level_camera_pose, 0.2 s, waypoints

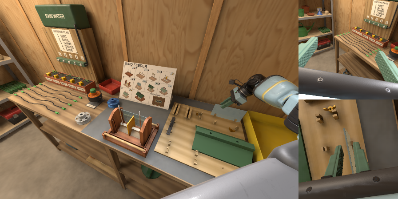R 467 477 552, -43 88 19, 41 0 91, 20. L -610 157 16, -45 9 89, 88 17 44, 110. Base. Head -16 38. Camera 592, 0 62 79, 100 0 0
R617619388457588519541500591020 L348539254455509589588517544110 B500500500 E500500

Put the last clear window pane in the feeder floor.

R616622388457588520541499591020
